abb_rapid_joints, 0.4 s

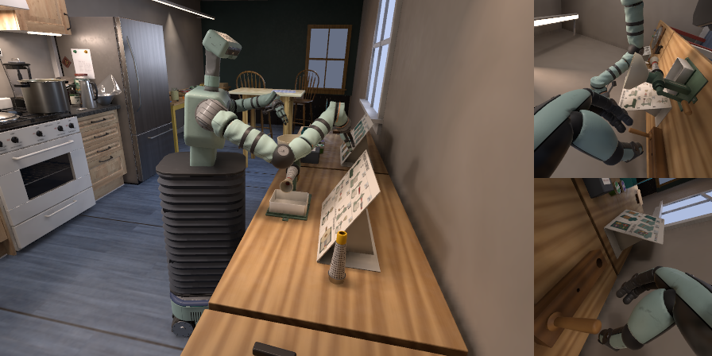R joints 59 35 -20 86 82 -91 -13, 630 -159 248, 43 -15 -89, 39 92 3, 45, tips 12 11 104, 20 68 105, 6 69 105. L joints 8 75 6 124 142 -59 -57, 393 235 273, 43 -42 -80, 5 89 -45, 23, tips 13 -22 105, 20 -57 105, 5 -57 105. Torso joints 267. Base. Camera 187 -1372 598, 6 93 -37, 100 -6 2
T_ROB_R: MoveAbsJ [59.1,35.5,-19.7,86.3,82.1,-90.8,-13.1], vmax, fine, tool0;
T_ROB_R: g_MoveTo 45.4;
T_ROB_R: Set_thumb [12.3,10.6,104.4];
T_ROB_R: Set_index [20.1,68.4,105.5];
T_ROB_R: Set_middle [5.8,68.8,104.9];
T_ROB_L: MoveAbsJ [8.4,75.1,5.7,123.6,142.2,-59.2,-57.2], vmax, fine, tool0;
T_ROB_L: g_MoveTo 23.1;
T_ROB_L: Set_thumb [12.9,-21.6,104.6];
T_ROB_L: Set_index [19.7,-57.2,105.4];
T_ROB_L: Set_middle [5.3,-57.5,104.7];
Set_torso [266.7];
Set_base [0.0,0.0,0.0];

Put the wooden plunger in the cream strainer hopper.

T_ROB_R: MoveAbsJ [58.7,31.1,-21.1,77.8,74.5,-81.0,-27.6], vmax, fine, tool0;
T_ROB_R: g_MoveTo 45.5;
T_ROB_R: Set_thumb [12.3,10.3,104.4];
T_ROB_R: Set_index [20.1,68.6,104.6];
T_ROB_L: MoveAbsJ [5.9,74.8,8.1,122.3,144.3,-61.8,-58.7], vmax, fine, tool0;
T_ROB_L: g_MoveTo 23.3;
T_ROB_L: Set_thumb [12.9,-21.7,104.6];
T_ROB_L: Set_index [20.2,-57.6,104.7];
T_ROB_L: Set_middle [5.2,-58.4,105.0];
